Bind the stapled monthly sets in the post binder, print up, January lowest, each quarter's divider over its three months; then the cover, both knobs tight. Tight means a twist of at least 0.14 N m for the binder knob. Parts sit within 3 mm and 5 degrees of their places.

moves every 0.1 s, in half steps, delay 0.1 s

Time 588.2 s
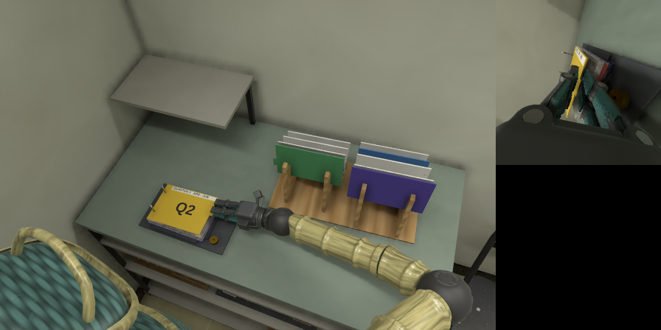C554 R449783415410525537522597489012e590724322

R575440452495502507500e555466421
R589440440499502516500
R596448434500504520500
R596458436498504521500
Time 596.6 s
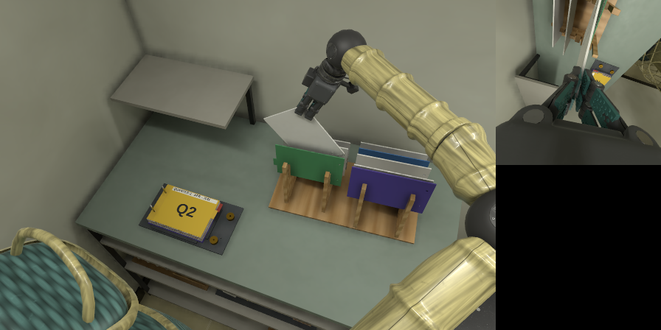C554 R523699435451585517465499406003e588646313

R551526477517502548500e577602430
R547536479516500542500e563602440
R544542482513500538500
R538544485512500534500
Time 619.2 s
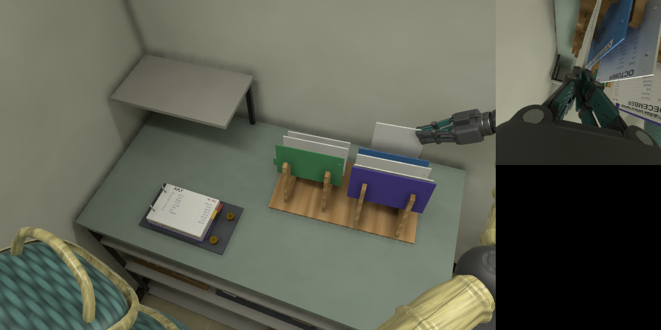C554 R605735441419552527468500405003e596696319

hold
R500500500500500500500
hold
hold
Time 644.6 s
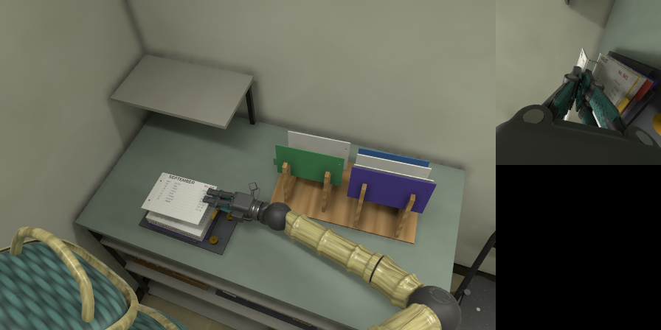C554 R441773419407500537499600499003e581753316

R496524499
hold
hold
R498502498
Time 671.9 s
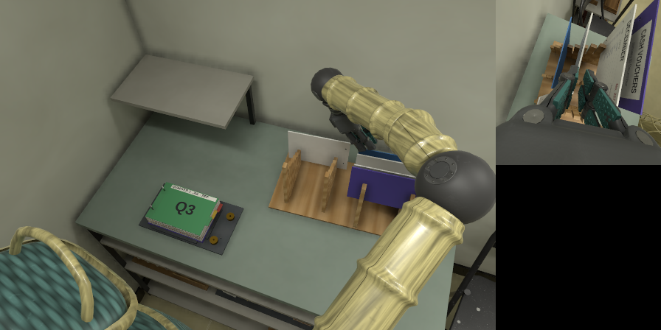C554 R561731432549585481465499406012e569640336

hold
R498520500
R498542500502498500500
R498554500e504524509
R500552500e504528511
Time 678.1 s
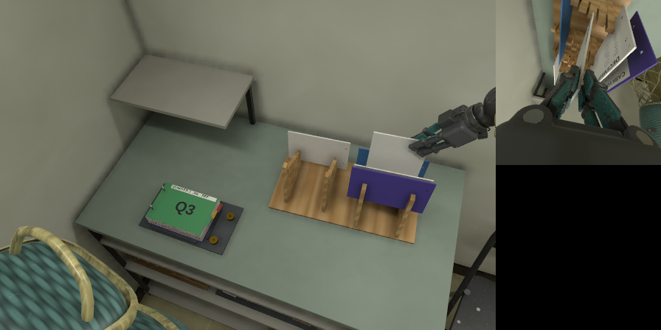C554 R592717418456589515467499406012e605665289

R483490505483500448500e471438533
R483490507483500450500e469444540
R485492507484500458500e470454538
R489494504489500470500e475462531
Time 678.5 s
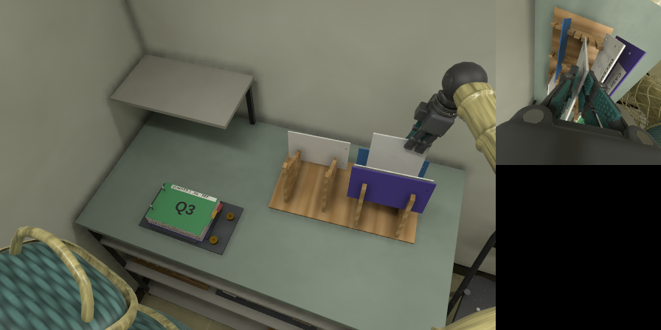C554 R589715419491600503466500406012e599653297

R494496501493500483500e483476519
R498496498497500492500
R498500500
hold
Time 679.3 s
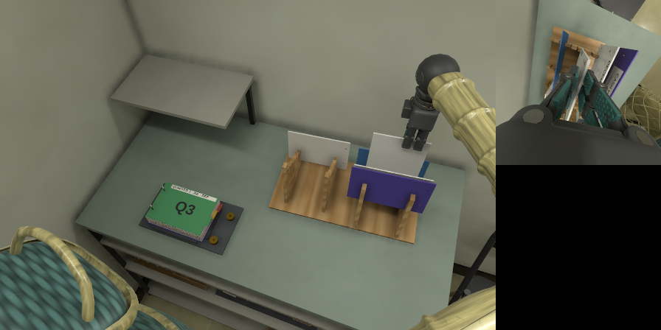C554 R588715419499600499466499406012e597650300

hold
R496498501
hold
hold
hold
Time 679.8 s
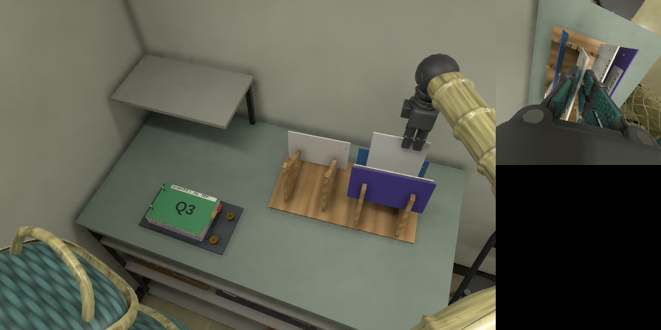C554 R588715419499600499466499406012e596650300

R500500500500500500488
hold
hold
hold
hold
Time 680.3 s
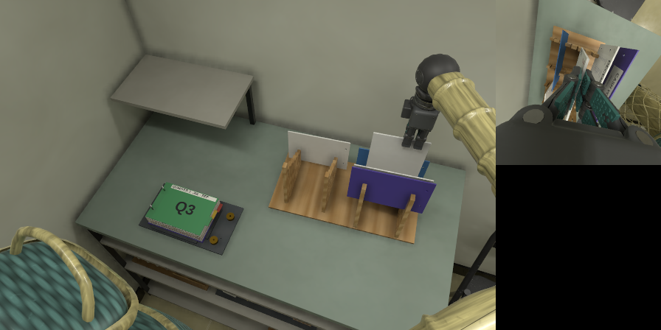C554 R588715419499600499466499406003e596650300

hold
R498472500
R500440500e493480497
R501408504e488472502
R499394508e481466507
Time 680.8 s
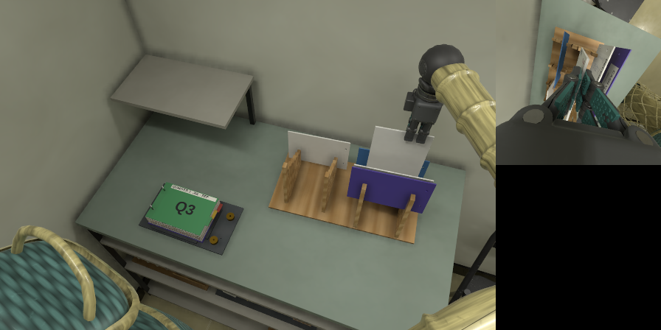C554 R588704420499600500466499406003e595646299

R491388508504498501500e482462501
R478400502509492505500e490468488
R450444495521484513500e514496463
R425494491532476519500e536528441
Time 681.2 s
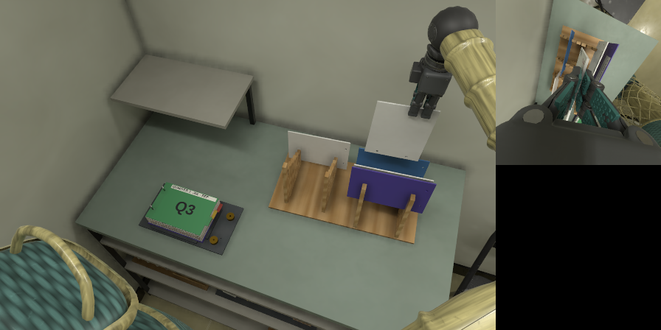C554 R581684420493599511475508404003e594640296

R415526489537470524500e545548433
R409536490537468526500e546560437
R405542488537470526500e541564446
R403542489537470526500e536566451
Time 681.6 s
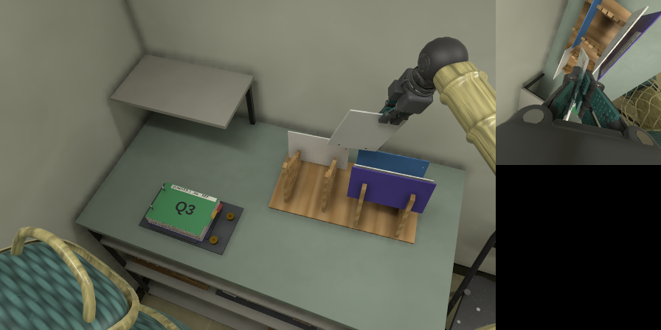C554 R564691418474592531491529405003e603651283

R403544489537468526500e533570456
R403548489537468526500e529574467
R398552488535470526500e524576475
R396556488535470526500e520578484
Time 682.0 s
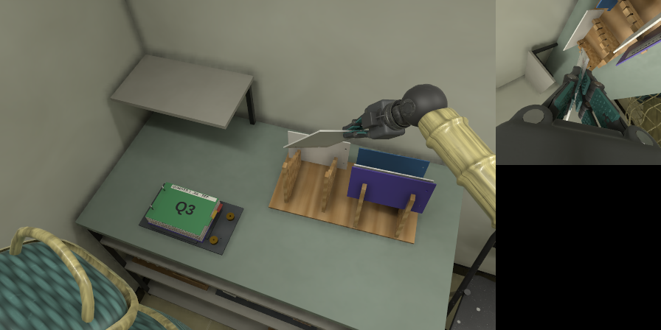C554 R542701416450574545504554416003e609666276

R394560486537468524500e517582491
R394564486537470524500e511586504
R396568486535472524500e508580509
R400572485532472523500e502564520
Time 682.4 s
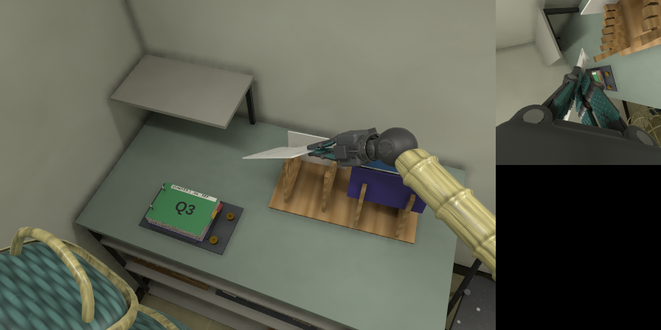C554 R520714414428551548510575435003e611683276

R400574485530474519500e496550533
R400576487529476517500e491552542
R399578490529480517500e489556551
R399578493527482516500e484564558
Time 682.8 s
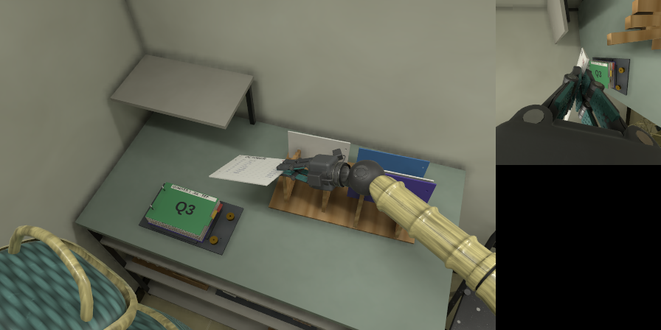C554 R496732411414528542508590458003e610694285

R400576495524484512500e479572563
R398572500524486512500e473578566
R395570504524490510500e466598563
R394568509524492508500e459620556
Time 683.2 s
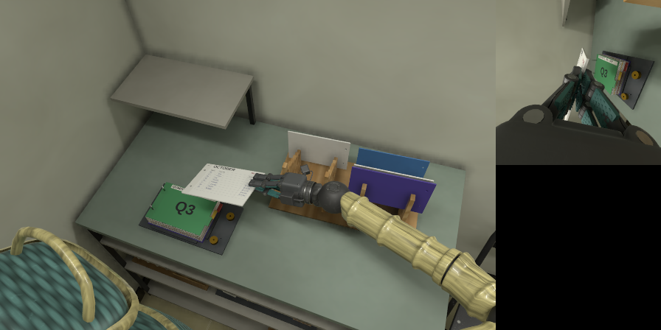C554 R474747412408514537505597476003e604711299

R396566510522496508500e452626549
R401564513520498509500
R409558514517498507500
R419556514515500505500
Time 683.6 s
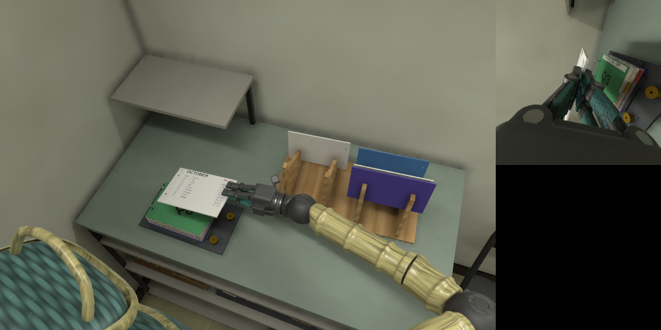C554 R455759415407504536501599490003e593736310

R431554512513502504500
R441552508511502502500
R455548508509502503500
R468544506507500503500
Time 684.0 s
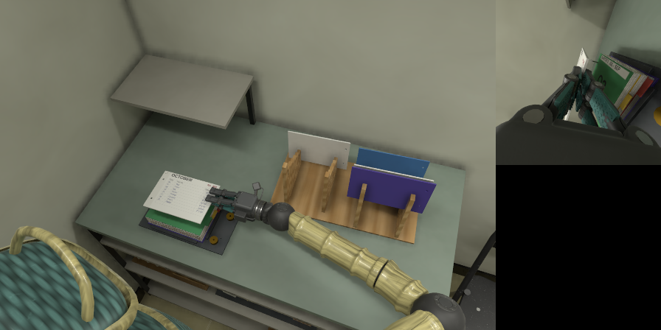C554 R443770418407499537498600498003e582753314

R482540503
R490532500
R496518501
hold
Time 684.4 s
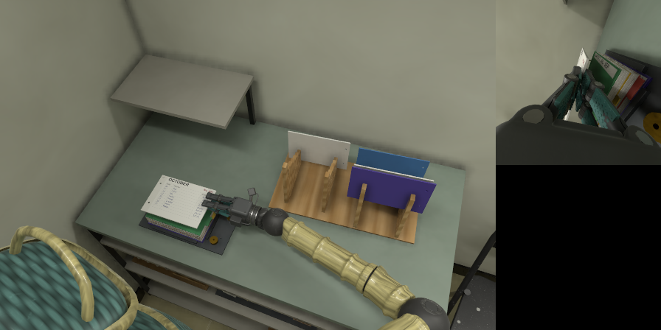C554 R440777419407498537498600499003e579759314

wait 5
R500500500
hold
hold
hold
R500504500
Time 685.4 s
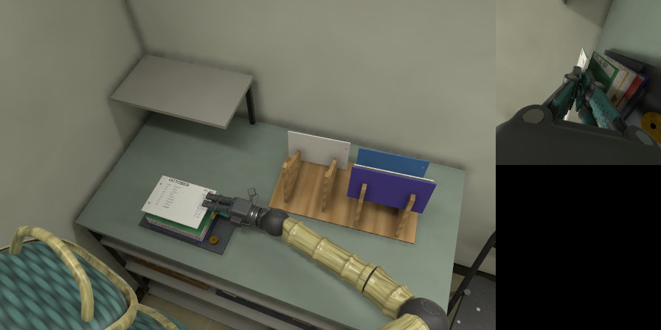C554 R440777419407498537498600499003e579758314

R498508498
R498510498
R498508500
R500510500
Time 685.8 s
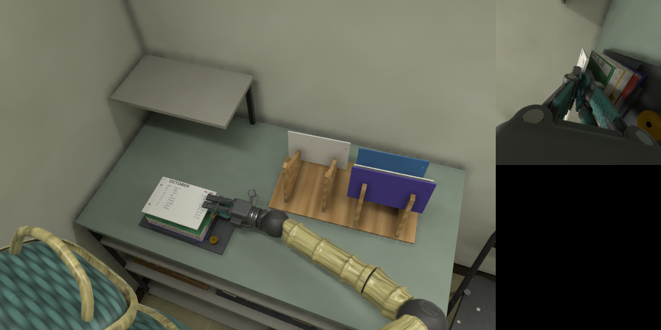C554 R440778419407498537498600499003e578760313

R500510500
R500510498500502498500
R497506496499502492500
R498502498496500489500
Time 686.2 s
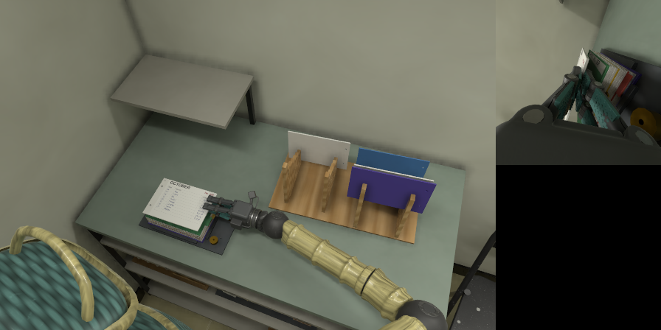C554 R440781418408502538502600499003e579759314

R498500500496500487500
R498500500496500491500
hold
hold
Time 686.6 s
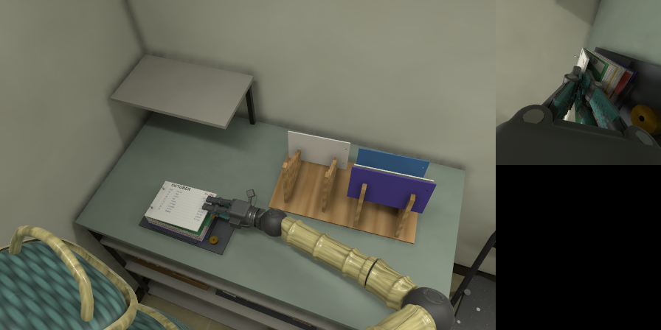C554 R440781419408508538508600496003e581751318

hold
R500500500500500500510
R500500500500500500506
hold
hold
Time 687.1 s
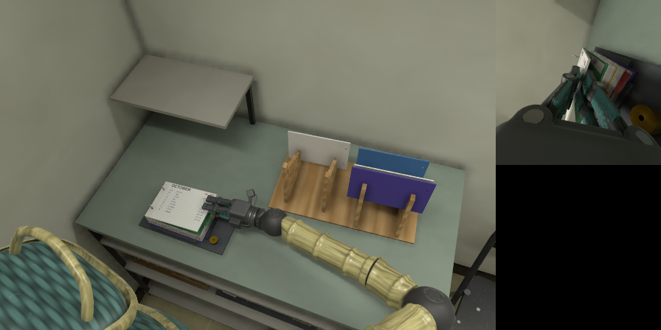C554 R440781419408509538508600496012e581751318

R502498500
R513498494496500491500
R528496489492500479500
R538484485489500473500e538368530
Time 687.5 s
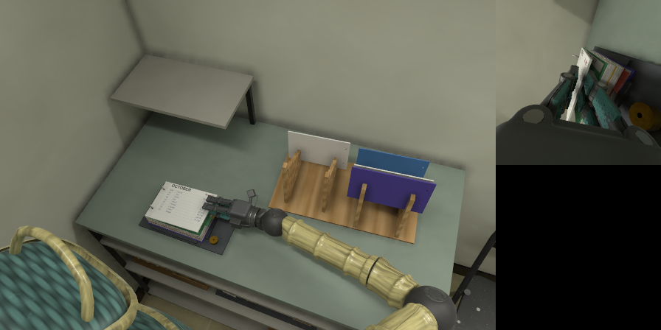C554 R442781418408514538512599494012e585741320

R540474485490498475500
R538442485492494487500
R534406486492490503500
R532384488492484512500
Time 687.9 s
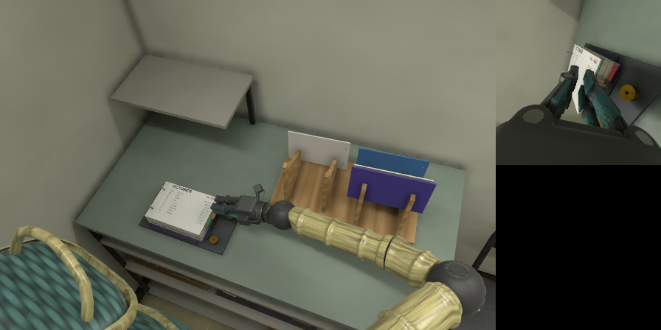C554 R450771414410527534525596488012e592717321

R533376490491478516500
R537378493489476518500
R540380495487476519500
R548384498482476513500
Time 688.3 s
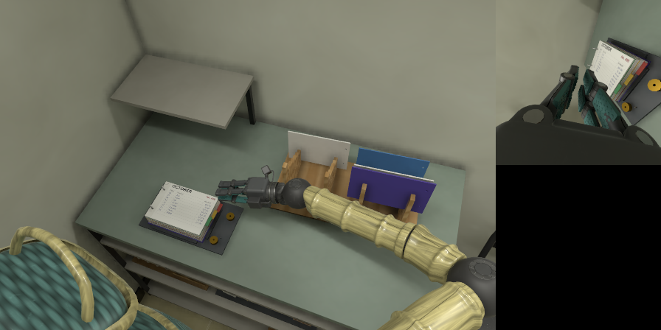C554 R458745412403518518515597484012e596705317

R557388502481476507500
R569394510479480498500e505422493
R580404514476486488500
R589418521474490478500
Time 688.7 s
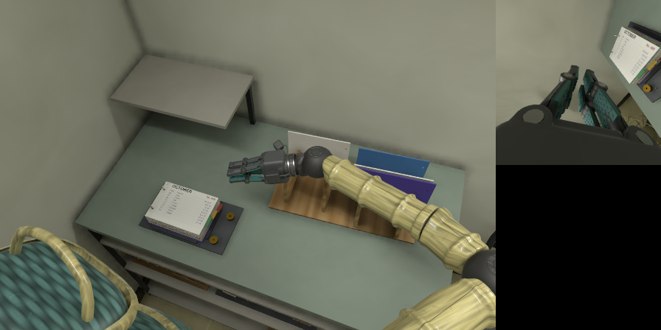C554 R472722413402518501517594471012e598686315

R594428526474494470500
R595440534475498462500
R594450540474502454500
R589460545475504450500e457396520
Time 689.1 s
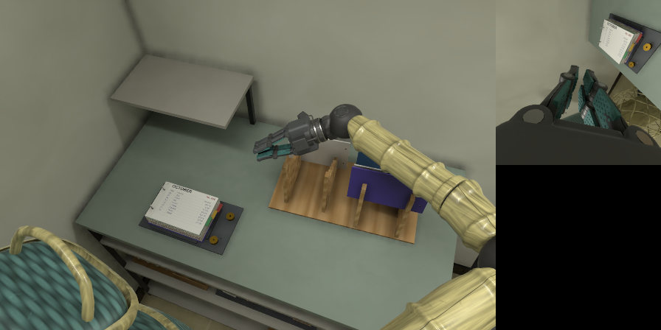C554 R493708418409541493539580455012e593661314

R584468550477506449500
R576478553477510449500
R569484559479512449500
R560492563483516450500
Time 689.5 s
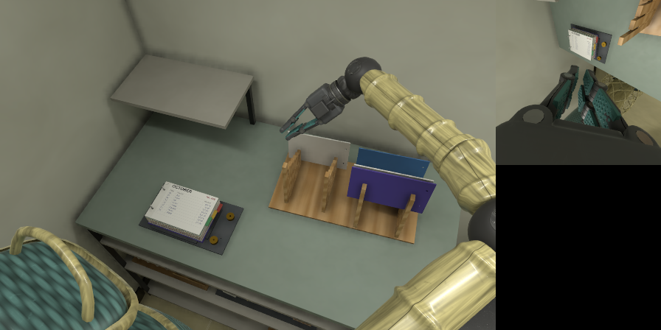C554 R512702429429569488560551439012e581643322

R551498568485518450500e419444559
R543502572485520450500e412454564
R535508573487524449500e406462567
R525514571489526451500e406468563
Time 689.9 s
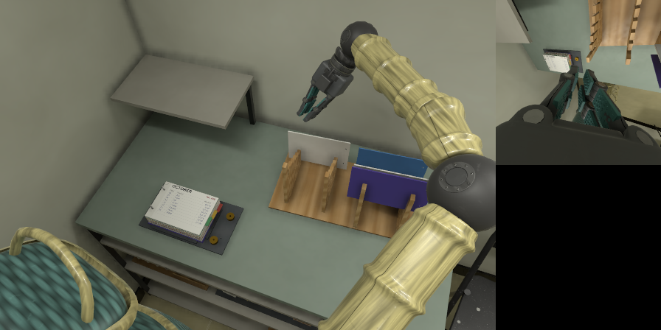C554 R523702444456589486564520425012e563633335

R516520568492528453500e404478564
R509524563496530452500e403482560
R502530559498532454500e404490556
R493534552500534455500e406496553
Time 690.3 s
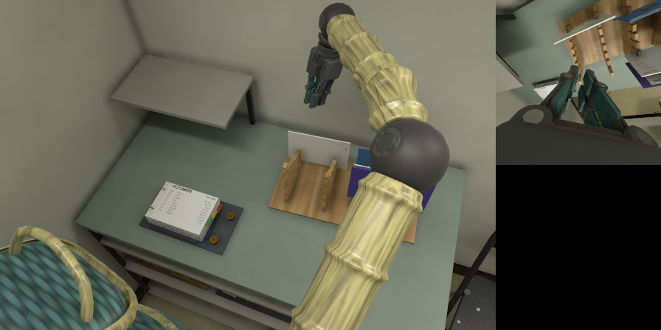C554 R527706458485598487548495412012e543629349

R486538547503536457500
R480542538503536459500
R475546529505538460500
R469550522507538460500
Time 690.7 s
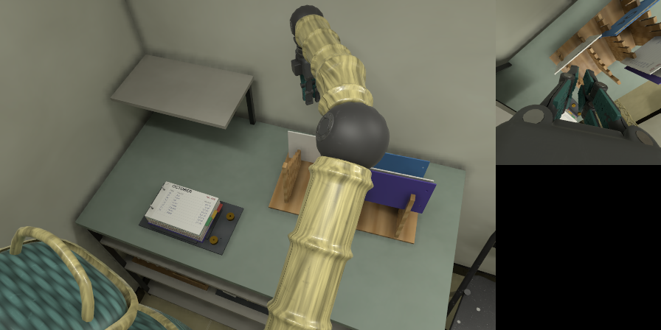C554 R525715467513598487519485403012e523630359

R466554514507538460500e417518537
R461560511508538462500e423528536
R461568507510538466500e419534537
R464570502509534470500e422538532
